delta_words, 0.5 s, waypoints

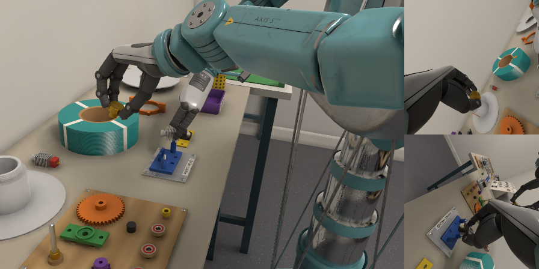R -20 369 711, -37 93 8, -20 0 -98, 8, tips 14 28 124, 19 59 126, 7 44 67. L -113 252 559, -37 93 7, 74 34 -57, 18, tips 15 -30 124, 21 -63 125, 4 -63 125. Base. Camera 450, 4 46 88, 100 -9 0

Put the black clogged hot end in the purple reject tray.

R right 28 up 34 away 130 tipaway 0 close 8t504519494i501477490m500500496 L right 0 tipaway 0 close 15t502487496i499508497m500504499 B500500500
